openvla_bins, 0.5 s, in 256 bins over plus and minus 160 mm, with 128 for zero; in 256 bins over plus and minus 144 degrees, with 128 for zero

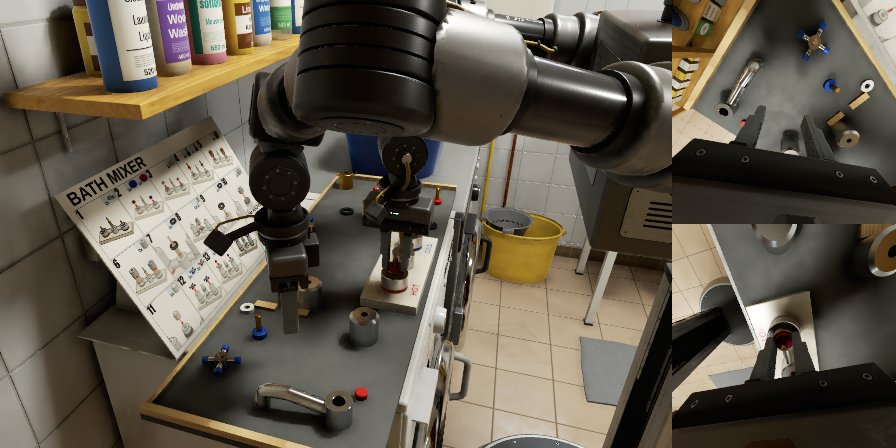R 104 66 883, 0 88 47, -95 -15 28, 22. L -67 122 705, 1 88 47, -21 -46 87, 50. Base. Camera 1407, -1 -88 -47

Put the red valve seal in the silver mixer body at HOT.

128 127 127 128 128 128 82 128 128 128 128 128 128 117 128 128 128
